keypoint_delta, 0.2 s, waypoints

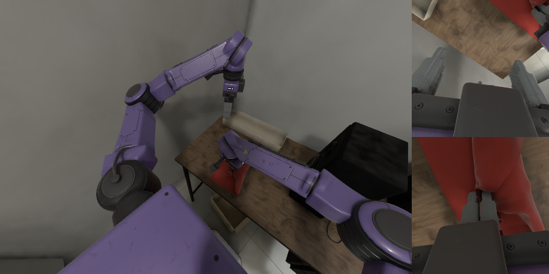R 121 556 311, 17 97 17, 71 0 -71, 7. L 91 347 469, 0 100 0, -19 0 -98, 94. Base. Camera 596, 0 76 65, 100 0 0

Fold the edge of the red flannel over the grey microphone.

R497509501497500504503500497 L500500500 B500500500
